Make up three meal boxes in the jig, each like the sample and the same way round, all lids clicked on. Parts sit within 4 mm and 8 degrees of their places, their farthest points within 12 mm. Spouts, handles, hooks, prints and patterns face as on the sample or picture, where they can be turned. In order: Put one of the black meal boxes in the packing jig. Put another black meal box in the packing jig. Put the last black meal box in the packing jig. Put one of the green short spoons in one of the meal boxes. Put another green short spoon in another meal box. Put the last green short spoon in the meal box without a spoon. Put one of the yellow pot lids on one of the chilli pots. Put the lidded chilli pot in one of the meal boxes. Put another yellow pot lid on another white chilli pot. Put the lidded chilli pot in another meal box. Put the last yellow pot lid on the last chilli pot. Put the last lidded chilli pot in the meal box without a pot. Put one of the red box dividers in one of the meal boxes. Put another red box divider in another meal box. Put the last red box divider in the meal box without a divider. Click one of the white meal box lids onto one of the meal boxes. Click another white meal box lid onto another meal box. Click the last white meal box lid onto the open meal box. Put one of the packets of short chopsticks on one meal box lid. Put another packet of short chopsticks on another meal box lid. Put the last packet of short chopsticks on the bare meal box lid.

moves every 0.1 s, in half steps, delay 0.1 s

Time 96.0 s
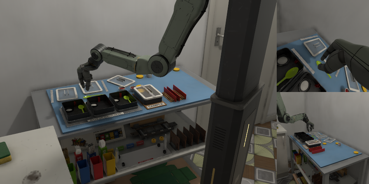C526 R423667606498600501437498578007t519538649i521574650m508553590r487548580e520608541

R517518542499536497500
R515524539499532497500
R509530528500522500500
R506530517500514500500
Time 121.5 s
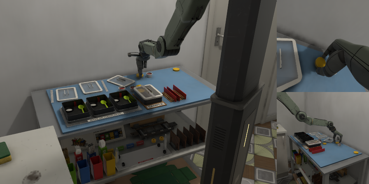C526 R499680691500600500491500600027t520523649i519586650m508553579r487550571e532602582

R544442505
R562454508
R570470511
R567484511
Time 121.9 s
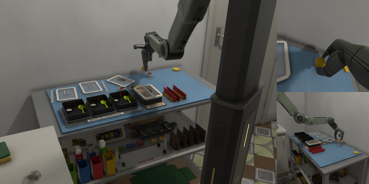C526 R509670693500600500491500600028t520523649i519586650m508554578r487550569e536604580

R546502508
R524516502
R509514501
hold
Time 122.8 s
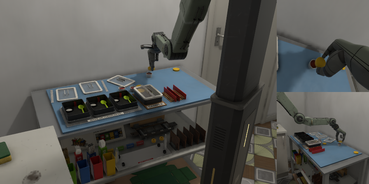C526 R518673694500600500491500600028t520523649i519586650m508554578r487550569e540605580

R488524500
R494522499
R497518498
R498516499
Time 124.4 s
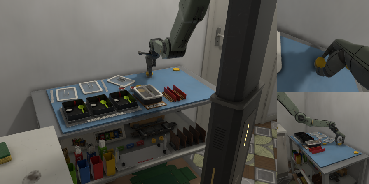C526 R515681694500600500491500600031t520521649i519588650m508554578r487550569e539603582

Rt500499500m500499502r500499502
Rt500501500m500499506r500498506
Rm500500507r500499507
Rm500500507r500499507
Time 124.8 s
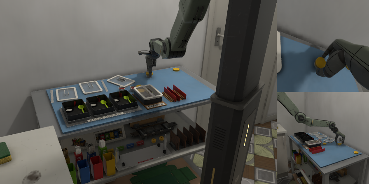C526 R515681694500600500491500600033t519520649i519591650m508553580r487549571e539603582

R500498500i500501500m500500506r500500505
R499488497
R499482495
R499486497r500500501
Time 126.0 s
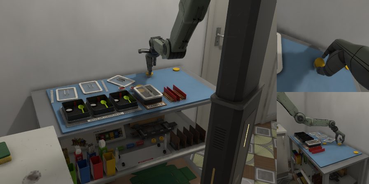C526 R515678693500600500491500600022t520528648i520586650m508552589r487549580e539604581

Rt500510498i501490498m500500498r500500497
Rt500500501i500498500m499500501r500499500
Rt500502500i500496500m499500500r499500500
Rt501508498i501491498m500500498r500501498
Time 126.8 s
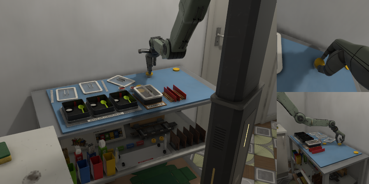C526 R515678693500600500491500600017t520531648i520582650m508552590r487548580e539604581

R500502500
R500508500
R500514500
R500518500
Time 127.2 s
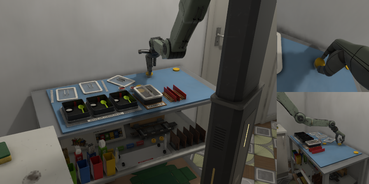C526 R515679693500600500491500600019t519529648i520583650m508552590r487548580e539604581

R501522498
R499528497
R500532496t500501501
R500534496
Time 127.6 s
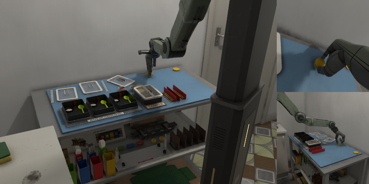C526 R514680694500600501491499600020t519528648i520582650m508552590r487548580e539603583

R500532496t501503500i500498500m500500499
R500522496t501506499i501495499m500500497r500501497
R500510496m500499496r500500496
R502500497i501495499m500500496
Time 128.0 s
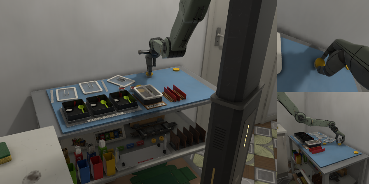C526 R514680694500600500492500600019t519528648i520582650m508552588r487548578e539603583

R500490496r500500497
R500490496t501502500i500499500m500500499r500501500
Rt500493501i499508501m500500503r500500502
R500498500t500487501i499514501m500500503r500500504
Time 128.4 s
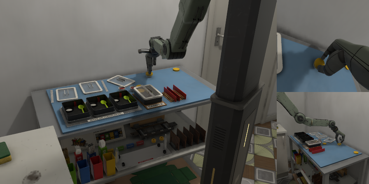C526 R515678693500600500491500600015t520532648i521579649m508552585r487549576e539604581

Rr500500504
Rm500500502r500500502
hold
hold
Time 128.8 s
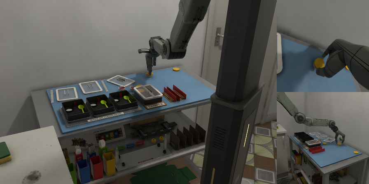C526 R515678693500600500491500600033t520520649i520592650m508552588r487548580e539604581

hold
hold
R506506501499500509500
R511512502499500518500
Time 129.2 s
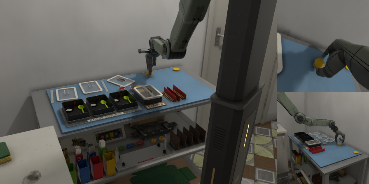C526 R514678693499600500491500600034t520520649i520592650m508552589r487548580e539604581

R514516499498500524500
R516516500498500527500
R515514502499500525500
R511510502498500520500
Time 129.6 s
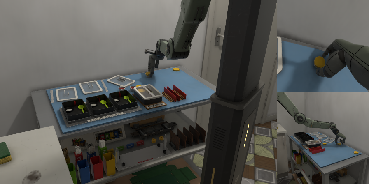C526 R517682693479598498491500600034t520520649i520592650m508552589r487548580e545604582

R506506501498500511500
hold
hold
Rt500503500i500498500
Rt500506500i500495500
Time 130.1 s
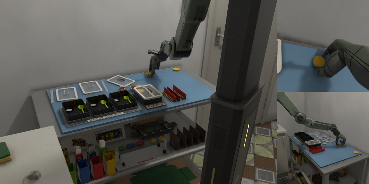C526 R518683694474597498491500600033t520520649i520592650m508552589r487548580e546603583

hold
Rt500505500i500495500
Rt500504500i500495500
Rt500499500i500495500
Rt500502499i500497499
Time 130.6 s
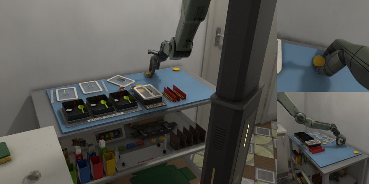C526 R518683694474597498491500600025t520525649i520587650m508552589r487548580e546603583

Rt500507499i500494499m500500497r500500497
Rt501512498i501492498m500500496r500500496
hold
Ri501490498m500500496r500500497
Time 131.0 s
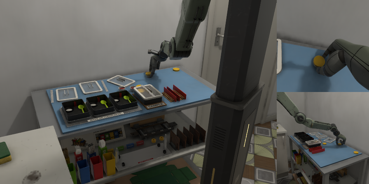C526 R518683694474597498491500600024t520526649i520586650m508552587r487548577e546603583

Rt500510498m500500496r500500497
Rm500500496r500500497
R500496500m500500496r500501497
R501480498m500500496r500501497
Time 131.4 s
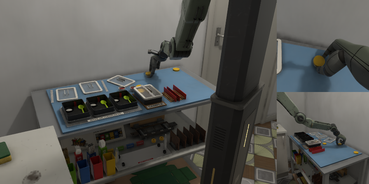C526 R518683694475597498491500600023t520527648i520586650m508552581r487549573e546603583

R498462496
R487446483500502500500m500501497r500501497
R475442467
R459458446500504500500
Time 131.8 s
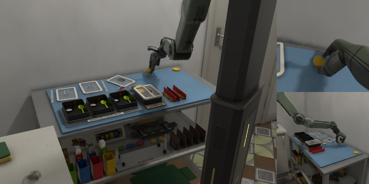C526 R517675692474597498492500600023t520527648i520586650m508552578r487550570e546606579

R443480427m500501499r500501498
R435494416499504502500
R435494416499504502500
R437496417498504499500
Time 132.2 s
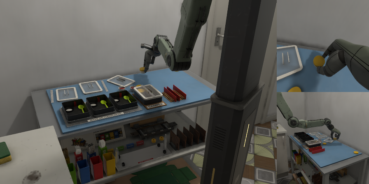C526 R504669675474597499496499600024t520527648i520586650m508554576r486551567e542616560

R437496417498504499500
R435496416499504502500
R436494419499506502500
R436494419
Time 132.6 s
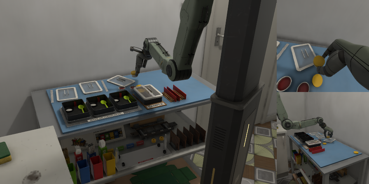C526 R490668657474597500499499600024t520527648i520586650m508554576r486551567e541620546

R436494419499504502500
R437496417499504502500
R437496417498504499500
R437494417498504499500
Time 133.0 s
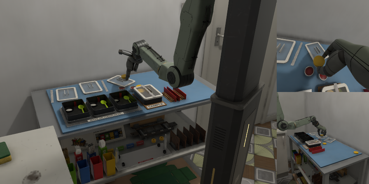C526 R478666641474597501503499600024t520527648i520586650m508554576r487551567e541622538

R436494419499504502500
R436496419499504502500
R436494419497504501500
R439494418497504501500
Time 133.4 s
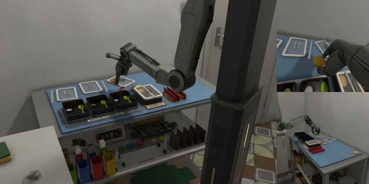C526 R462665621474597503507499600024t520527648i520586650m508554576r486551567e541622531

R438494420498504499500
R436494419498504499500
R436496419497504501500
R439500423497504501500
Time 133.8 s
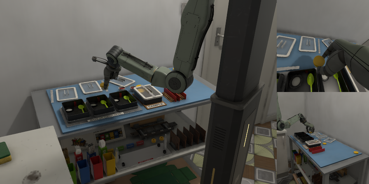C526 R450664605475597503511499599024t520527648i520586650m508554576r487551567e539622530

R443506427
R459516446500502500500
R478524471
R493520489497500501500
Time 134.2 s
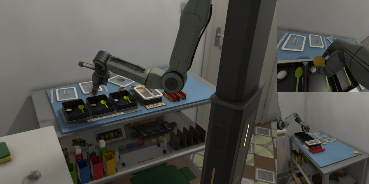C526 R438665590475597504514499599024t520527648i520586650m508554576r487551567e533622529

hold
hold
hold
hold
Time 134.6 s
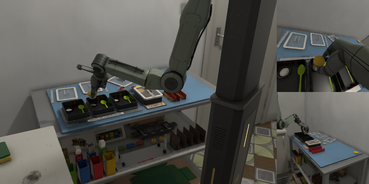C526 R437668588475597503514500599024t520527648i520586650m508554576r486551567e533621528

R500516500
R500530500502500501500
R500536500
R500534500
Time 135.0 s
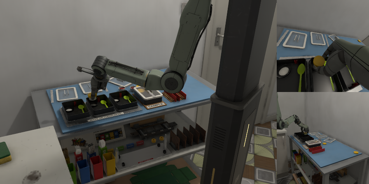C526 R437671588474597504514500599024t520527648i520586650m508554576r487551567e533622528

R502530501
R500526500
R500524500
R500518500
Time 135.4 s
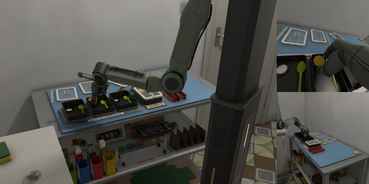C526 R437679588474597504514500599024t520527648i520586650m508554576r487551567e533622528

R502512501
hold
hold
hold
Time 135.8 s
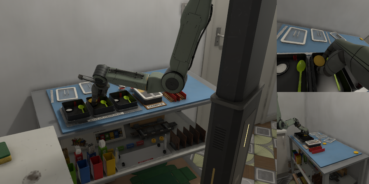C526 R437680588474596505514499599023t520527648i520585650m508554576r486551567e533622528

hold
hold
hold
hold
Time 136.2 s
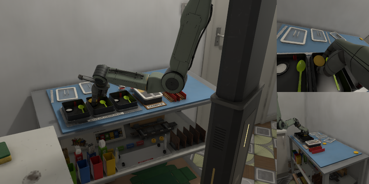C526 R437680588474596505514499599023t520527648i520585650m508554576r487551567e533622528

hold
hold
hold
R500502500t499505499i501495499
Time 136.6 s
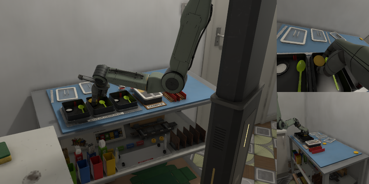C526 R437680588474596505514499599023t520527648i520585650m508554576r487551567e533622528

R503500499t499500500i500501500
Rt500499500
R504498500i500501500
R506490501t500499500i500502500
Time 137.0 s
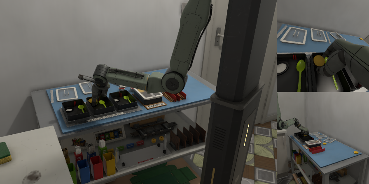C526 R438680588474596505514499599025t520526648i520585650m508554576r486551567e534622528

R506482501
R505476499m500500501r500500501
R505476499t500499500i500501500m500499506r500498506
R505478499m500498509
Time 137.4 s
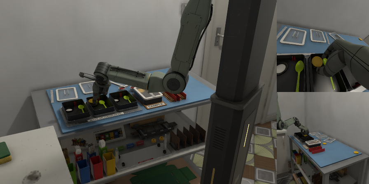C526 R439676588474596504514499599026t520525648i520587650m508554576r487551568e536622528

R505482499m500498509r500499506
R503488499m500500507r500499507
Rm500501505r500499506
Rm500500503
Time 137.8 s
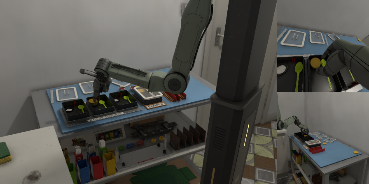C526 R440673588474596504514499599026t520525648i520588650m508552586r487549575e536622527

Rm500500502r500500502
R500498500
R500480500
R502458504
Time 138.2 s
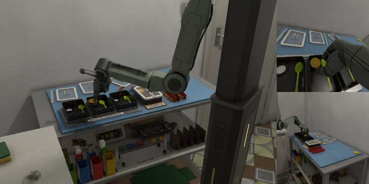C526 R440672588474597504514500599026t520525648i520588650m508552589r487548580e536622527

R515444518
R531440534500504500500t500497500i500502500
R550456552500506500500t500494500i500506500
R564476569501506498500t500494500i500506500
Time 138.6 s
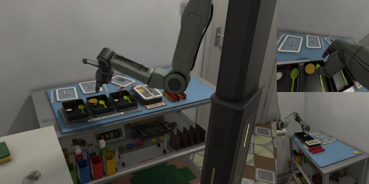C526 R446659595474596505516500599030t520522648i520590650m508552590r487548580e538622528

R570486578499508497500
R572488579501510498500
R571490576501508498500
R571488576501508498500
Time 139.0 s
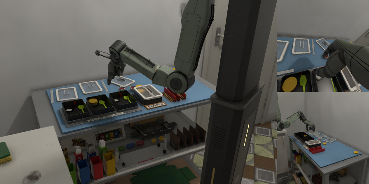C526 R460657610475597505521500598036t520518648i520594650m508552590r487548580e541623529

R570488578501508498500
R570488578501508498500
R570488578501510498500
R570488578501510498500
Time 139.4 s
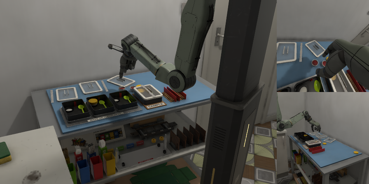C526 R478654629476597506528500596036t520518648i520594650m508552590r487548580e542622533

R571486576501508498500
R571486576501508498500
R571488576501508498500
R570488578501508498500
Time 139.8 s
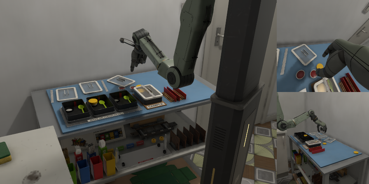C526 R492651644477597507532501595036t520518648i520594650m508552590r487548580e541622538

R570488578501510498500
R570488578501510498500
R570488578501508498500
R570486575501508498500
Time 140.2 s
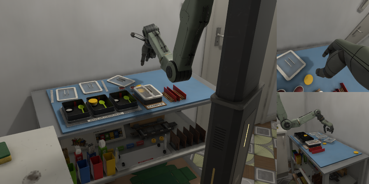C526 R508649662478597508538501592036t520518648i520594650m508552590r487548580e541619548

R571486576501508498500
R570488578501508498500
R570488578501510498500
R570486575501510498500
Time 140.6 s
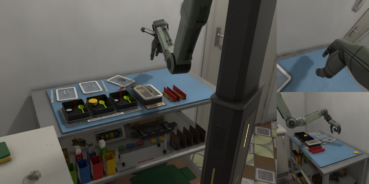C526 R526646681479597509544501590036t520518648i520594650m508552590r487548580e543614565

R570486575501508498500
R569486577501508498500
R570486578501508498500
R570488578501508498500
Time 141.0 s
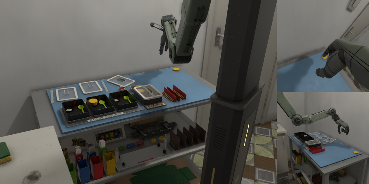C526 R539643696480598510549501587036t520518648i520594650m508552590r487548580e546608576

R569488577501508498500
R569486577501510498500
R568486574501510498500
R562488568501508498500
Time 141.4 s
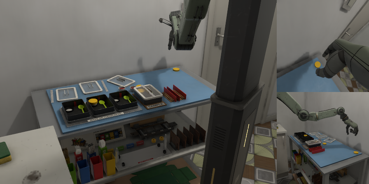C526 R555641713482598511555501584036t520518648i520594650m508552590r487548580e551596592

R548490553
R530492536503504499500
R512496519
hold
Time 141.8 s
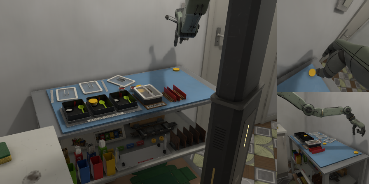C526 R565639724482598511557501582036t520518648i520594650m508552590r487548580e556583603

R498500499501500498500
hold
hold
R498506499e498508499
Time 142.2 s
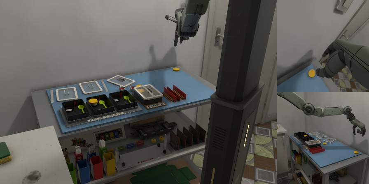C526 R565639724483598512558500582036t520518648i520594650m508552590r487548580e556583604

R498518499e498520499
R498532499e500532500
R500542500e500538500
R500550500e499540502
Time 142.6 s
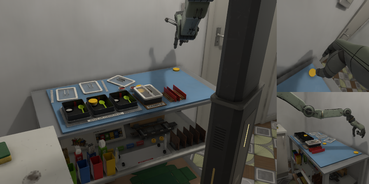C526 R565646724483598512557500582036t520518648i520594650m508552590r487548580e556589604

R500546500e500540500
R500538500e500540500
R500536500e500538500
R500540500e500538500
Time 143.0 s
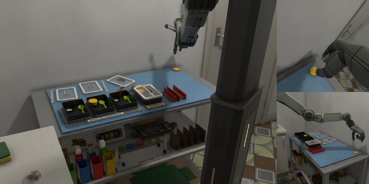C526 R565655724483598512557500582036t520518648i520594650m508552590r487548580e556597604

R500540500e499538502
R500536500e500538500
R500534500e500538500
R500536500e500538500
